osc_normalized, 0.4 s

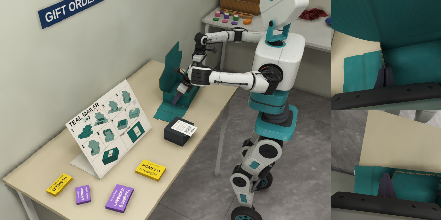R 486 -121 62, -1 0 -100, 1 100 0, 0. L 541 141 21, 40 0 -91, 0 -100 0, 3. Base. Camera -18 1540 1135, 32 -72 -62, -91 -41 0

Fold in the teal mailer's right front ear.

[0.059, 0.292, 0.003, 0.000, 0.000, 0.000, 1.00, 0.000, 0.000, 0.000, 0.000, 0.000, 0.000, 1.00, 0.000, 0.000, 0.000]
